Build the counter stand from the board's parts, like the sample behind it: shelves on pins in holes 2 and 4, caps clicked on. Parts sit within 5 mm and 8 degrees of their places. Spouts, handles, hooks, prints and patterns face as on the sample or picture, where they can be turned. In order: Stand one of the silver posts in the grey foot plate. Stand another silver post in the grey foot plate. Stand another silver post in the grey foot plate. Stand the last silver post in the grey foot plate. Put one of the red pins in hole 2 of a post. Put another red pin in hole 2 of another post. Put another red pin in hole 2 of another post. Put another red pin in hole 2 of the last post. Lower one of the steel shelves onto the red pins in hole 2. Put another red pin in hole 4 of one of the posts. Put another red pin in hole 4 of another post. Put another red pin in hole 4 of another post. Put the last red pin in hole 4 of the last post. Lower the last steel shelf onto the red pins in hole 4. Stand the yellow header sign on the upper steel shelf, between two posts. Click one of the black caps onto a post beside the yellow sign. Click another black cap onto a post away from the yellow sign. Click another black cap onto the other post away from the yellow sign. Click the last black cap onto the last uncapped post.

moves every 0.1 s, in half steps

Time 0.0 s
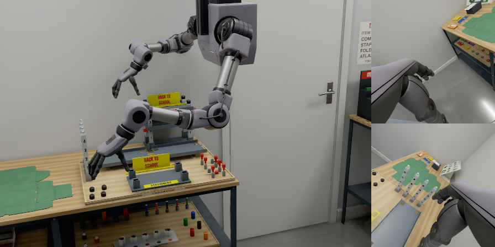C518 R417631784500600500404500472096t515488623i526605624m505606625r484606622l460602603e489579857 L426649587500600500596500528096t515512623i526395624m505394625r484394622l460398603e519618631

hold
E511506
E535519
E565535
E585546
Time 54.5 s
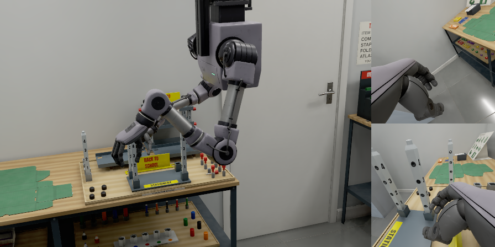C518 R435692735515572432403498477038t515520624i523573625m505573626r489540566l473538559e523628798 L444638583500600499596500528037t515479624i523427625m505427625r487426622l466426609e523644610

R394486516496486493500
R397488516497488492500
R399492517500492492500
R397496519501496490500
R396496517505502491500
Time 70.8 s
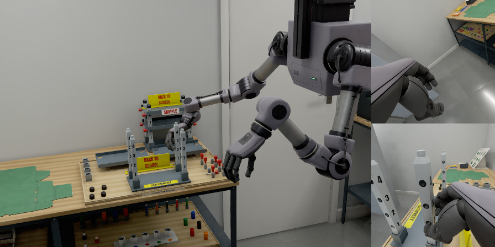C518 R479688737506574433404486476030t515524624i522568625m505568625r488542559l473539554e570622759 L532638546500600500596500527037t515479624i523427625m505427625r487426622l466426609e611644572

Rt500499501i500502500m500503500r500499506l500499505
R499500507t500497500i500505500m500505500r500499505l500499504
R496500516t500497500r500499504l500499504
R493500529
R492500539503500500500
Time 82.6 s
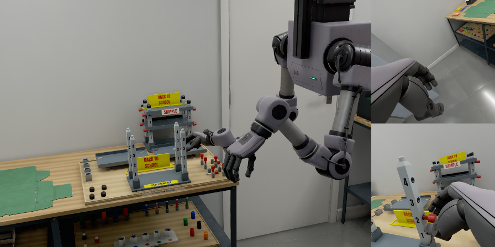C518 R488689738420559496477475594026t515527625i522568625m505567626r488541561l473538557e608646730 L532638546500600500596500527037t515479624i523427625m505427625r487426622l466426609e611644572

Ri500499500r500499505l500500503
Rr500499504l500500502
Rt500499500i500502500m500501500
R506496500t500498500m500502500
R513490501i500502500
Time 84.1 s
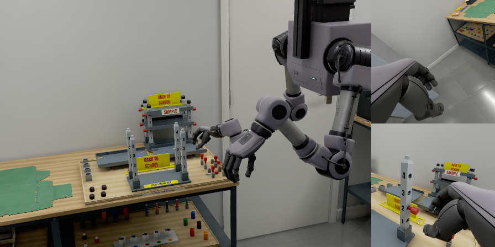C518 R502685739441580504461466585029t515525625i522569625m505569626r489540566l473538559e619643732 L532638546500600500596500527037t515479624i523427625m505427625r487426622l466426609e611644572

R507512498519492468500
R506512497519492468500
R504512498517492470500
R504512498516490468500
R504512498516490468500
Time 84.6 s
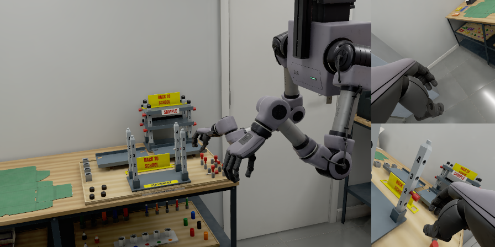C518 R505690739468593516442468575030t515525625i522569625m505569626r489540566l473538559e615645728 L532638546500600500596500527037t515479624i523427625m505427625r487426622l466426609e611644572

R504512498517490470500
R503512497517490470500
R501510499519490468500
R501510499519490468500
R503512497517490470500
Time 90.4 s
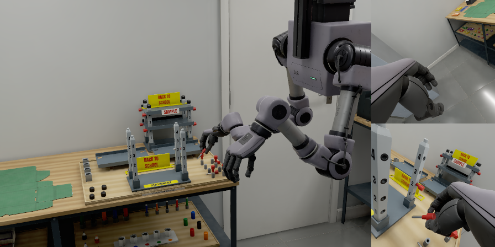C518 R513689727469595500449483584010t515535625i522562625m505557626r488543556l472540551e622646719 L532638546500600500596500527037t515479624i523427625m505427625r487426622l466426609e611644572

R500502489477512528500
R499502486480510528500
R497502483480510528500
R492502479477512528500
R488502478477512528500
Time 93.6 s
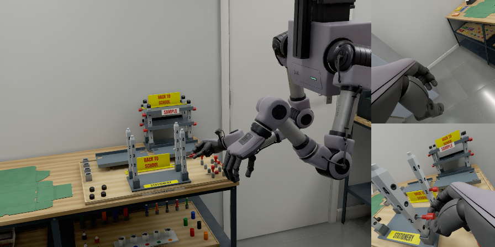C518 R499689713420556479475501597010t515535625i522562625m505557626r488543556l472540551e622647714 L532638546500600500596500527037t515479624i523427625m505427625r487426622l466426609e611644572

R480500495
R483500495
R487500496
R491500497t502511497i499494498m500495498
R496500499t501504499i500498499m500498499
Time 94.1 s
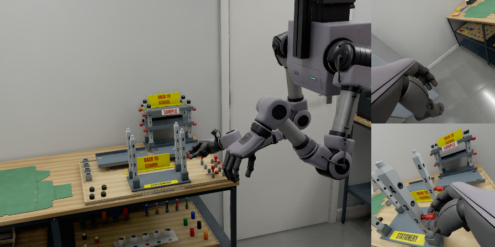C518 R496689712420556479475501597010t515534625i522562625m505558626r488543556l472540551e618648713 L532638546500600500596500527037t515479624i523427625m505427625r487426622l466426609e611644572

R497500500t500499500i500501500m500501500
hold
R499500499t500499500i500501500m500501500
Ri500501500m500501500
Rt500497500i500503500m500503500
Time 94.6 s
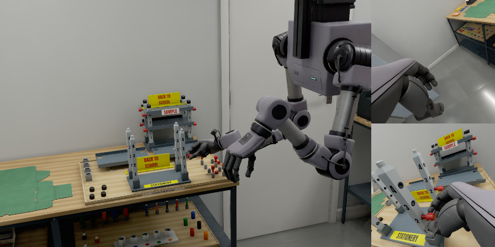C518 R495689712420556479475501597015t515532625i522564625m505560626r488543556l472540551e617648712 L532638546500600500596500527037t515479624i523427625m505427625r487426622l466426609e611644572

Rt500494499i501506500m500508499r500499503l500499502
Rr500499505l501498505
Ri500503500r500499505l501498506
Rt500499500i500499500r500499505l500499505
R501500501t500498500i500501500m500502500r500499505l500500503
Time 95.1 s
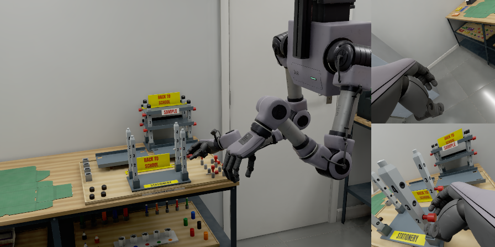C518 R495689712420556479475501597026t515527624i522569625m505567625r489541562l473538558e617648712 L532638546500600500596500527037t515479624i523427625m505427625r487426622l466426609e611644572

R506496503t500498500i500501500m500502500r500498504l500500502
R511492502i500501500
R521486506l500500501
R530480509501498499500
R536480514505498494500
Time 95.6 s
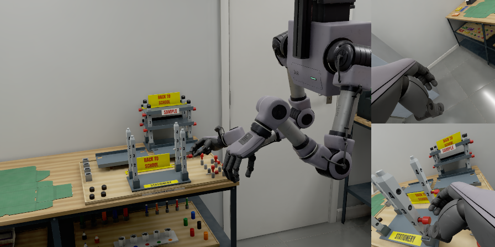C518 R501686714421557479474500597030t515525624i523570625m505569625r489540566l473538559e622647714 L532638546500600500596500527037t515479624i523427625m505427625r487426622l466426609e611644572

R536484517508498491500
R533492520512496484500
R526500522518492478500
R518504522520492475500
R515508522522494474500
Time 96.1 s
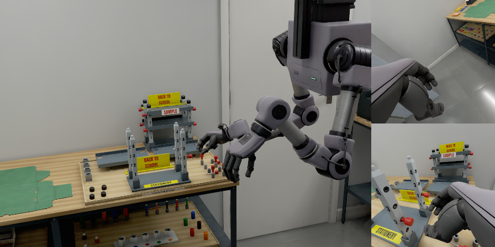C518 R508685719432572484469493595030t515525624i523570625m505569625r489540566l473538559e628645717 L532638546500600500596500527037t515479624i523427625m505427625r487426622l466426609e611644572

R513510518523494472500
R512510517522494471500
R508510515522494471500
R506508514522492471500
R506510514522492471500
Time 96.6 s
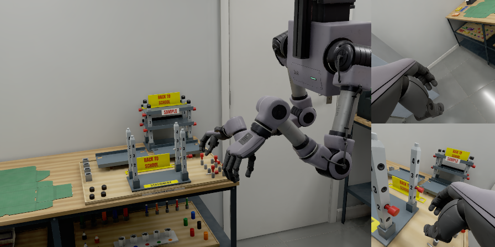C518 R513689725457590498458482589030t515525624i523570625m505569625r489540566l473538559e625646717 L532638546500600500596500527037t515479624i523427625m505427625r487426622l466426609e611644572

R506510514523492472500
R506510511522492471500
R505510510522492471500
R503510511522492471500
R505510510520490472500
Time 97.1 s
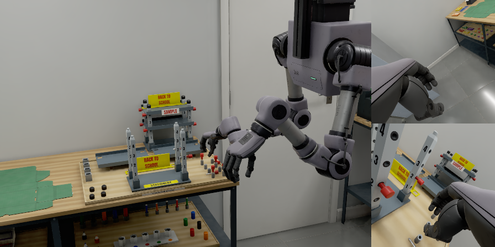C518 R515692729482597515446478581030t515525624i523570625m505569625r489540566l473538559e618648714 L532638546500600500596500527037t515479624i523427625m505427625r487426622l466426609e611644572

R503510508520490472500
R505512510522490471500
R503510508522490474500
R503510508522490474500
R503512508522492471500
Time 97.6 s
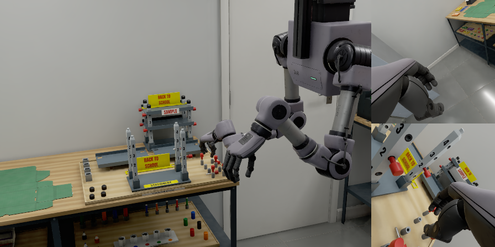C518 R517695732506594534432478570030t515525624i523570625m505569625r489540566l473538559e612649711 L532638546500600500596500527037t515479624i523427625m505427625r487426622l466426609e611644572

R502512507520492472500
R502512507520490472500
R503512508522490471500
R505512510522492471500
R505512510520492472500
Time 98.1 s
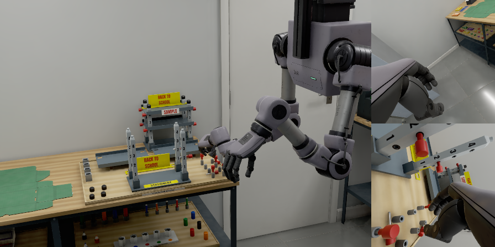C518 R519698735526580554422485561030t515525624i523570625m505569625r489540566l473538559e605650708 L532638546500600500596500527037t515479624i523427625m505427625r487426622l466426609e611644572

R505514510520490472500
R506516511520490472500
R509518514520492472500
R509518517522492474500
R509518517520490475500
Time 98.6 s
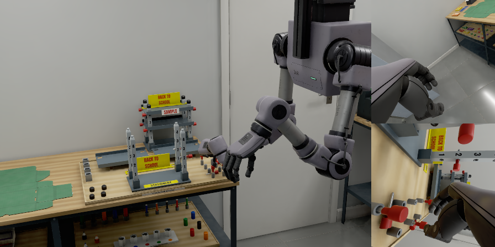C518 R521702740539559571414495552030t515525624i523570625m505569625r489540566l473538559e600650707 L532638546500600500596500527037t515479624i523427625m505427625r487426622l466426609e611644572

R509516514515492481500
R506512511509496487500
R502508507505498491500
hold
hold
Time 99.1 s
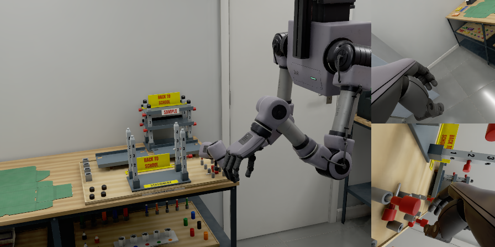C518 R522703742542550576413500549030t515525624i523570625m505569625r489540566l473538559e598650707 L532638546500600500596500527037t515479624i523427625m505427625r487426622l466426609e611644572

R501500501500498500500
R504502504
R506504508
R508508515
R509510519
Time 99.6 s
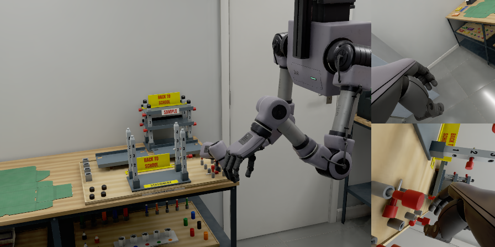C518 R524705744542550576412500548030t515525624i523570625m505569625r489540566l473538559e599650708 L532638546500600500596500527037t515479624i523427625m505427625r487426622l466426609e611644572

R511512521
R511512518t500501501i500498500m500498500
R509510514t500504501i500495500m500495500
R506506508m500495500
Rt500506500i500495500m500494500
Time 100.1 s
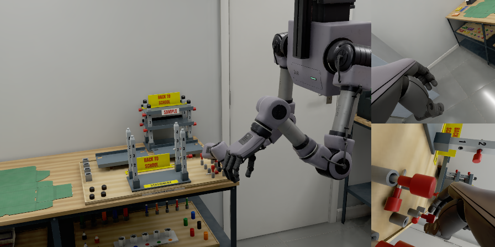C518 R526707748542550576412500548022t515528625i522565625m505564626r489540566l473538559e601650711 L532638546500600500596500527037t515479624i523427625m505427625r487426622l466426609e611644572

Rt500506500i500495500m500494500
Rt500506500i500495500m500494500
Rt500506500i499495500m500494500
Rt501504499i500498500m500498499
Rt501510497i500497499m500496498r500500499l500500499
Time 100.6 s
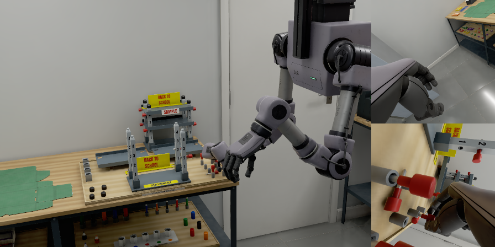C518 R526707748542550576412500548014t515532625i522561626m505560626r489540566l473538559e601650711 L532638546500600500596500527037t515479624i523427625m505427625r487426622l466426609e611644572

Rt502516494i500494497m500494496r500500497l500500497
R500494500t502517494i499493497m500493496
R500486500t502515495r500500497
R499474501r500500497l500500498
R499462501l500500498
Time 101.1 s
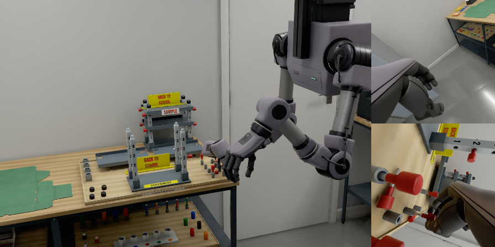C518 R526703748541550576412500548012t515534624i522561625m505560625r489540561l473538556e602650712 L532638546500600500596500527037t515479624i523427625m505427625r487426622l466426609e611644572

R499448499497498497500r500500497l500500498
R497438494496494493500r500501497l500501498
R492432488492490488500
R489428482491488481500r500501498l500501498
R486424476486484476500
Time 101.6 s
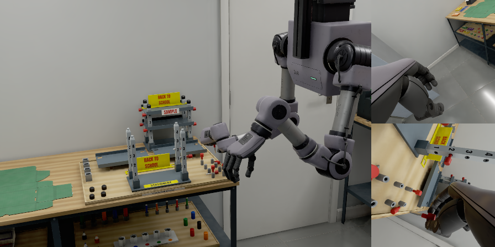C518 R524685745541551576409514540012t515534624i522561625m505559625r488541557l473539553e605649713 L532638546500600500596500527037t515479624i523427625m505427625r487426622l466426609e611644572

R483422474485480475500
R482420472485480472500t501514495r500501499l500501499
R482424475485482472500
R484430477486482476500
R488442481489486479500
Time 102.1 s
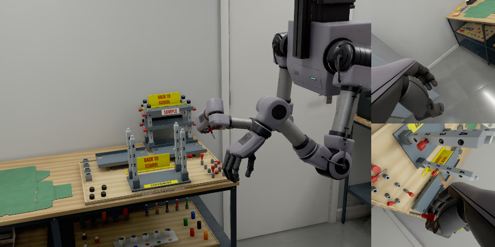C518 R520665738539553576410539519012t514534624i522561625m505559625r488542556l472540551e598650710 L532638546500600500596500527037t515479624i523427625m505427625r487426622l466426609e611644572

R492458488492490485500
R494476495494494492500
R500490497
hold
R499500499
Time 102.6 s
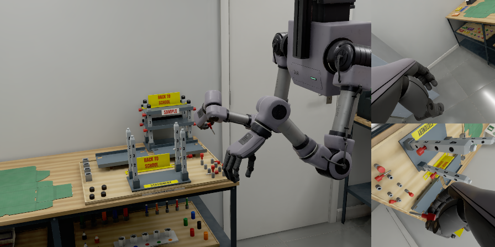C518 R519660736539553575412545514012t514534624i522561625m505559625r488542556l472540551e593649709 L532638546500600500596500527037t515479624i523427625m505427625r487426622l466426609e611644572

R499500501501500499500
R500500500
hold
hold
R500490500e500490500 L500490500e500490500
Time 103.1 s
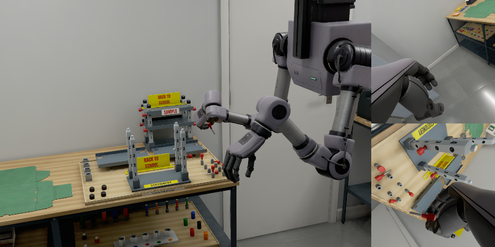C518 R519660736539552575412546514012t514534624i522561625m505559625r488542556l472540551e593649709 L532638546500600500596500527037t515479624i523427625m505427625r487426622l466426609e611644572

R500474500e500474500 L500474500e500474500
R499460499e499462501 L500458500e499462499
R500452500e497458500 L500452500e494458497
R500450500e496458502 L500450500e494456497
R499454501e499458501 L500456500e497458500
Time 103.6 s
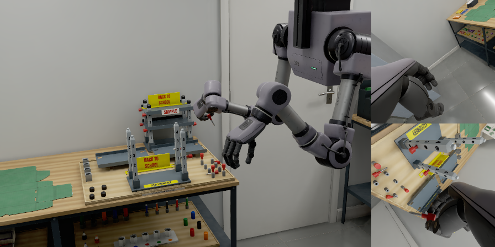C518 R519648736539553575412545514012t514534624i522561625m505559625r488542556l472540551e592640709 L532626546500600500596500527037t515479624i523427625m505427625r487426622l466426609e610634572

R500464500e501458501 L500464500e503460503
R500478500e507464501 L500478500e509466505
hold
hold
hold
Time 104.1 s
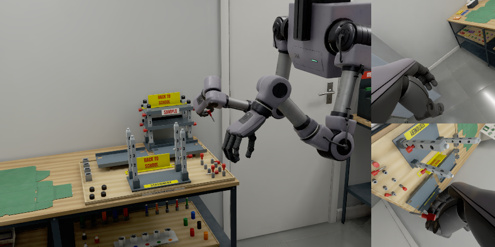C518 R519644736539552575412546514012t514534624i522561625m505559625r488542556l472540551e593633709 L532622546500600500596500527037t515479624i523427625m505427625r487426622l466426609e611628573

hold
hold
B503498502
B512493509
B524486520
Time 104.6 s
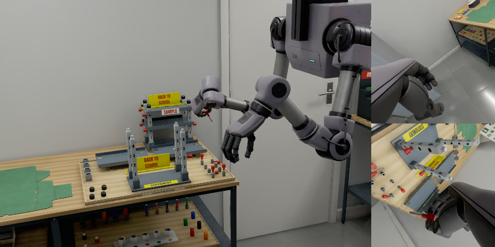C518 R514644735538552576412546513012t514534624i522561625m505559625r488542556l472540551e590633710 L530622545500600500596500529037t515479624i523427625m505427625r487426622l466426609e610628573

B536479529
B546474536
Rt503514496i499492498m500494498r500501500l500500499 B549472538
B548473538
B542476534
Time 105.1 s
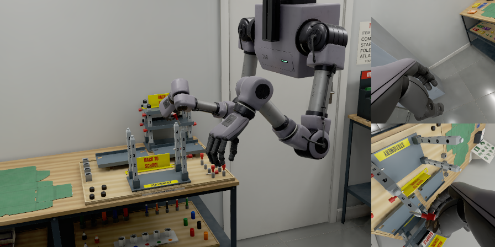C518 R475644725527552581411545501012t515534624i522561626m505559625r488543556l472540551e556633710 L518622539500600500591500542037t515479624i523427625m505427625r487426622l466426609e594628577

B533481527
B520488517
B509495507
B507494507
B516486515
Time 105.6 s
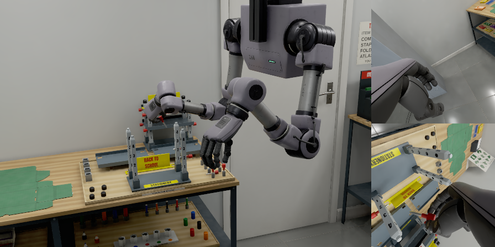C518 R461644719523552582411546495012t515534624i522561626m505559625r488543556l472540551e540633709 L514622536501600500588500547037t515479624i523427625m505427625r487426622l466426609e586628578

B528475526
B538468534
B542464538
B543464539
B541466537
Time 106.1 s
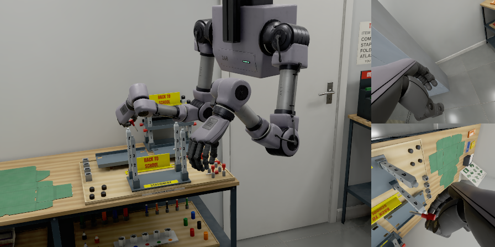C518 R426644708511552584412545484012t515534624i522561626m505559625r488543556l472540551e509633708 L503622533500600500581500558037t515479624i523427625m505427625r487426622l466426609e571628584

B534471531
Rt501514496i499491497 B524479522
B511490511
hold
hold
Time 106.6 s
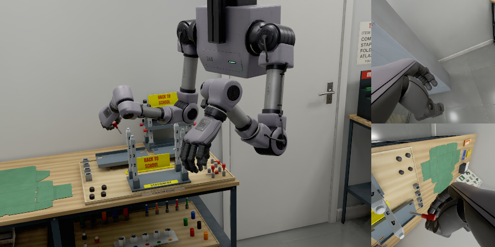C518 R413644701507552585414546479012t515533625i522561625m505559625r488543556l472540551e492633705 L500622531500600500578500563037t515479624i523427625m505427625r487426622l466426609e562628587

hold
hold
hold
R499506498500500496500
R496514495500498491500
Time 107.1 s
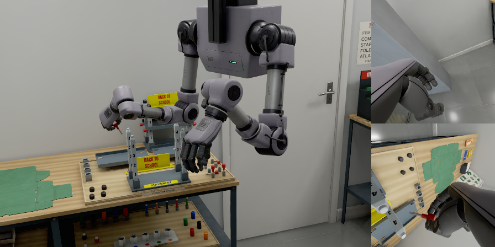C518 R413645701508552585415547479012t514533625i522561625m505559625r488543556l472540551e492633705 L500622531500600500578500563037t515479624i523427625m505427625r487426622l466426609e563628587

R491528491502496484500
R488544488503494477500
R486554484502492471500
R487560480502492466500
R488564479504492465500
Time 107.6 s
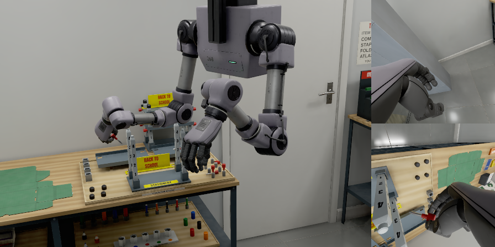C518 R410658697515546587431568476012t514533625i522561625m505559625r488543556l472540551e485632701 L500622531500600500578500563037t515479624i523427625m505427625r487426622l466426609e563628587

R488562479504490465500
R491560480503488463500
R494554481502490466500
R496552482502490466500
R497546484502490466500
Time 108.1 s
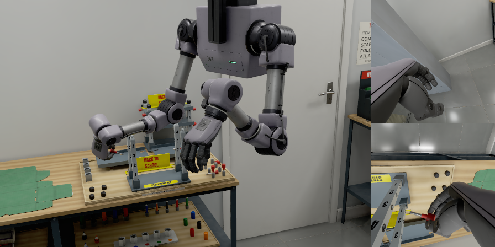C518 R408673692521536591461588474012t514533625i522561625m505559625r488543556l472540551e476629693 L500622531500600500578500563037t515479624i523427625m505427625r487426622l466426609e563628587

R502544484504490465500
R506542484504490465500
R511544484502490464500
R515542485500492465500
R518538487501494469500
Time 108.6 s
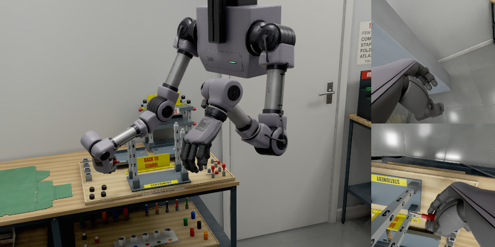C518 R411684688524526594495597475012t514533625i522561625m505559625r488543556l472540551e466623683 L500622531500600500578500563037t515479624i523427625m505427625r487426622l466426609e563628587

R518534492501494473500
R515526495499496483500
R511516500498498490500
R506508499
hold
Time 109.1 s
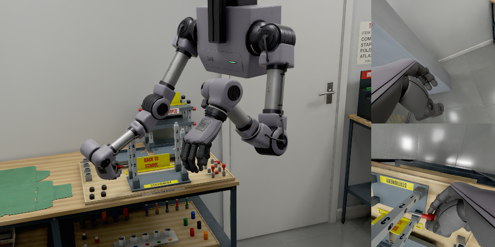C518 R414689687524523594507596475012t514533625i522561625m505559625r488543556l472540551e462619677 L500622531500600500578500563037t515479624i523427625m505427625r487426622l466426609e563628587

R500500500500500500500
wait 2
R498500501500504500500
R499500503502506499500
R501500506501508497500
R502500505501512497500
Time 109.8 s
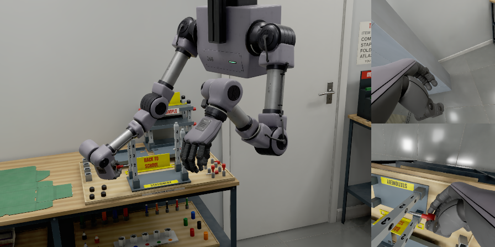C518 R414689688527522594507597475012t514533625i522561625m505559625r488543556l472540551e460618677 L500622531500600500578500563037t515479624i523427625m505427625r487426622l466426609e563628587

R505500506501512497500
R507500506500508500500
R511502506500504500500
R513500505
R510500502
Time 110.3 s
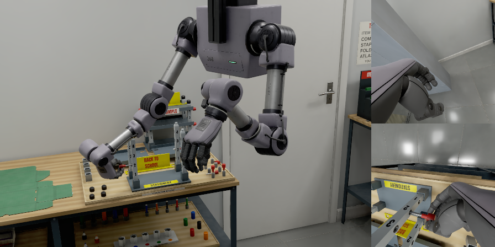C518 R417689689534521591507597475012t514533625i522561625m505559625r488543556l472540551e460619679 L500622531500600500578500563037t515479624i523427625m505427625r487426622l466426609e563628587

hold
R503500501
hold
hold
hold
hold
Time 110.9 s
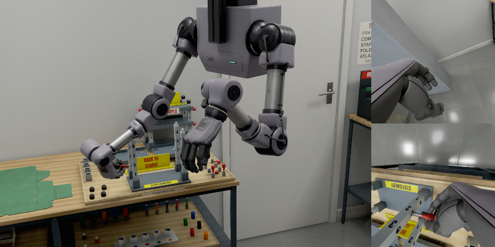C518 R418690689534521592507597475012t514533625i522561625m505559625r488543556l472540551e461620680 L500622531500600500578500563037t515479624i523427625m505427625r487426622l466426609e563628587

R503500501
R507500501
R514500502
R520500504
R520500506500498500500
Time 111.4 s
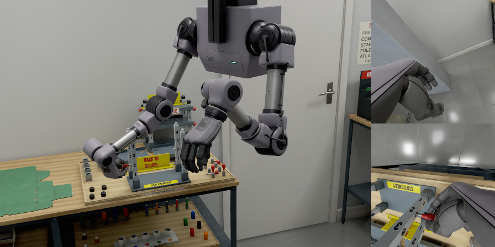C518 R421690690534521592507597475012t514533625i522561625m505559625r488543556l472540551e465622682 L500622531500600500578500563037t515479624i523427625m505427625r487426622l466426609e563628587

R518500507
R513500505500500500500
R507500501t502511497i500494498m500495498
R504500500t501504499i500498499m500498499
R504500500t500499500i500501500m500501500
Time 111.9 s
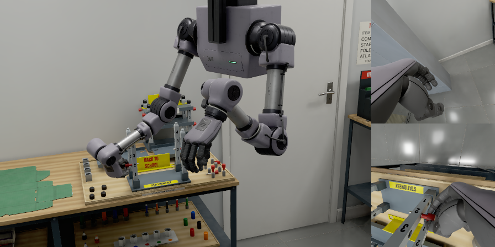C518 R424689691534521592506597475013t514533625i522561625m505560626r488543556l472540551e469625684 L500622531500600500578500563037t515479624i523427625m505427625r487426622l466426609e563628587

R503500501
Ri500501500m500501500
Rt500499500i500501500m500501500
Rt500497500i500503500m500503500
Rt500494500i501506500m500506500r500499503l500499503
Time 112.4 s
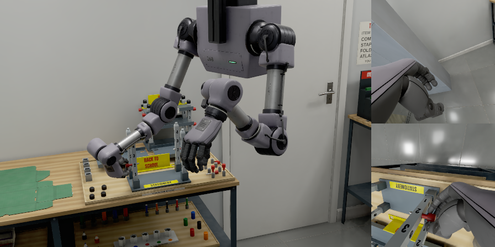C518 R424690691534521592507597475019t514530625i522564625m505563626r488543556l472540551e469625684 L500622531500600500578500563037t515479624i523427625m505427625r487426622l466426609e563628587

Rt501496500i500504500r500498506l501498505
Rr500497507l501498505
R499500498r500499505l500499505
R498498495t500498500i500502500m500502500r500500504l500500504
R495496485
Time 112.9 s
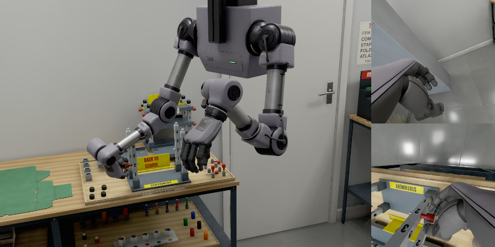C518 R424689691534521592506597475026t515526625i522568625m505567626r489540564l473538558e469624684 L500622531500600500578500563037t515479624i523427625m505427625r487426622l466426609e563628587

R490494474r500500502
R483492472501502502500l500500501
R473488484501506506500
R464484503500510511500
R454482534503514516500
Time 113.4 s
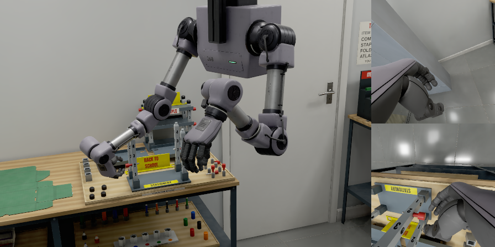C518 R417686687538523590499597476029t515525625i522569625m505569626r489540566l473538560e463621680 L500622531500600500578500563037t515479624i523427625m505427625r487426622l466426609e563628587

R446482561505518522500
R444480580507520525500
R448480589510522526500
R452480594510520528500
R456480597510520528500
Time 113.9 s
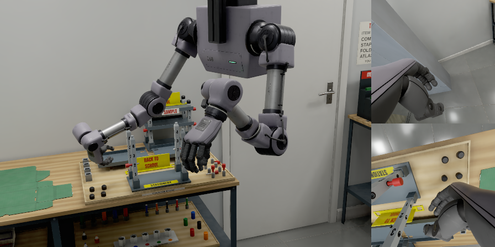C518 R403681710548526583471595486029t515525625i522569625m505569626r489540566l473538560e457620694 L500622531500600500578500563037t515479624i523427625m505427625r487426622l466426609e563628587

R461480599510518528500
R465480599513518529500
R471482603515516528500
R477482600514514527500
R480484603515514528500
